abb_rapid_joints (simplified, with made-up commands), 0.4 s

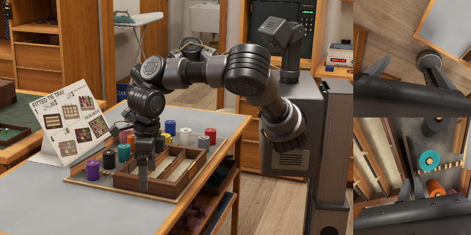R joints 108 22 -125 76 -66 23 -112, 623 -261 107, 0 0 -100, 97 -25 0, 12. L joints -22 136 22 103 -71 39 128, 449 473 304, 0 0 -100, 0 -100 0, 110. Torso joints 738. Base. Camera 227 1646 894, 12 -93 -34, -99 -12 0
T_ROB_R: MoveAbsJ [108.2,21.7,-125.0,75.6,-66.4,23.2,-112.2], v10, fine, tool0;
T_ROB_R: g_MoveTo 11.8;
T_ROB_L: MoveAbsJ [-22.2,136.0,22.4,103.1,-71.1,38.7,128.1], v10, fine, tool0;
T_ROB_L: g_MoveTo 110.0;
Set_torso [738.0];
Set_base [0.0,0.0,0.0];

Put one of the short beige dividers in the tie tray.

T_ROB_R: MoveAbsJ [103.9,21.0,-125.6,73.6,-63.7,20.8,-112.3], v100, fine, tool0;
T_ROB_L: MoveAbsJ [-22.1,136.0,22.4,103.2,-71.1,38.7,128.1], v10, fine, tool0;
